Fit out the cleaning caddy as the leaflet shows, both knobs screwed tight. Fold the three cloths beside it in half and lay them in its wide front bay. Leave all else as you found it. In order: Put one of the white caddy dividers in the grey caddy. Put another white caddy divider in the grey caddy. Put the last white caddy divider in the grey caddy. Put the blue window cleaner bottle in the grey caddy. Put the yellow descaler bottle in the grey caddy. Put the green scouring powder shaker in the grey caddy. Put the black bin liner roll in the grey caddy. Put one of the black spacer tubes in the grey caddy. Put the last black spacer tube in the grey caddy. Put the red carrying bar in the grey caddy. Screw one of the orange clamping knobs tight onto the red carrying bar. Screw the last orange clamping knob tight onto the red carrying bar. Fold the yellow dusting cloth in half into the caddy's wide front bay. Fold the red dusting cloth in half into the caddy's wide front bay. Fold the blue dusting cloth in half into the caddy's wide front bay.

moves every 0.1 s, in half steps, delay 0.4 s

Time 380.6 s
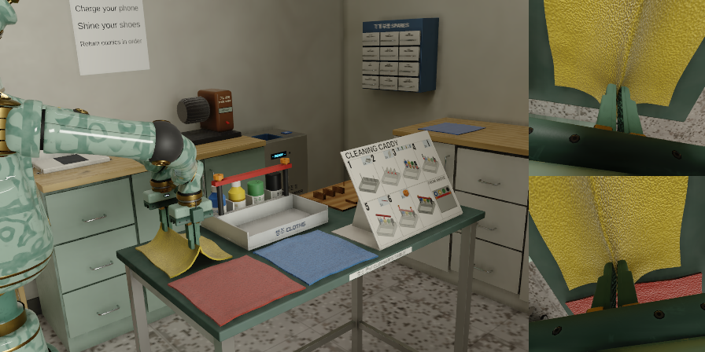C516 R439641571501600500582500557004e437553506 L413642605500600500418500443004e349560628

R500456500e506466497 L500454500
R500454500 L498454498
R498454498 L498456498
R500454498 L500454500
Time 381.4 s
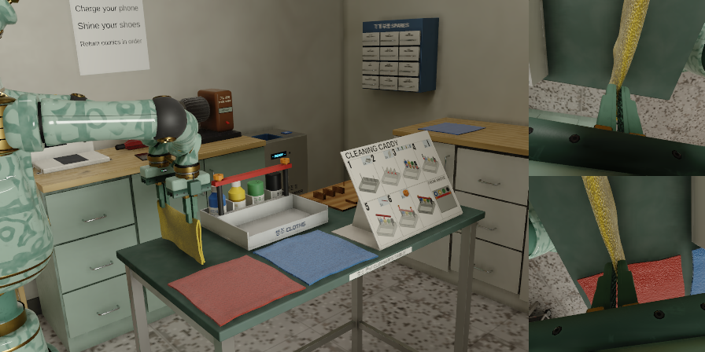C516 R439622571501600500582499557004e441540503 L413623605500600500418500443004e348549632

R500468498 L500466498
R500474500 L500474498
R498482500 L500482500
R498490500 L500492500
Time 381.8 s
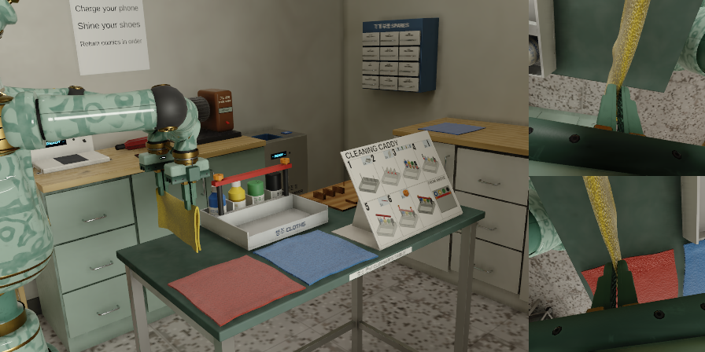C516 R439612571500600500582499557004e441534502 L413613606500600500418500443004e348543634

hold
hold
hold
hold
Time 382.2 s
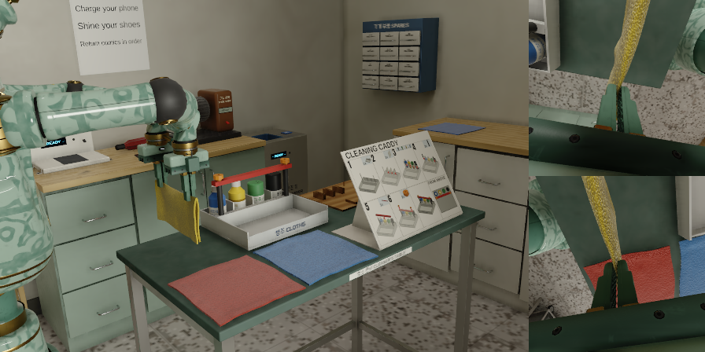C516 R439607571500600500582500557004e442531501 L413607605500600500418500442004e347540634

hold
R500498498
hold
hold
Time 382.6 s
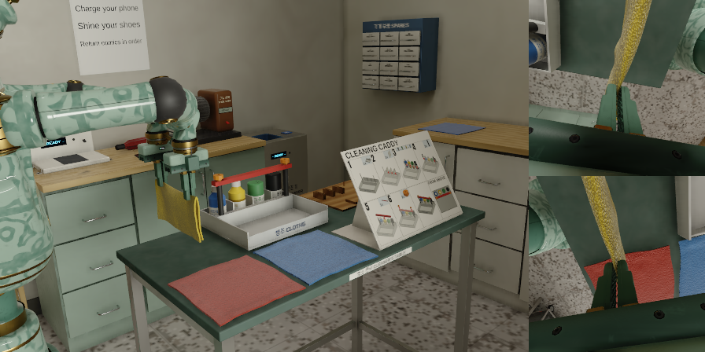C516 R439606571500600500582500557004e442531501 L413607605500600500418500442004e348540634

hold
L498498500
hold
hold
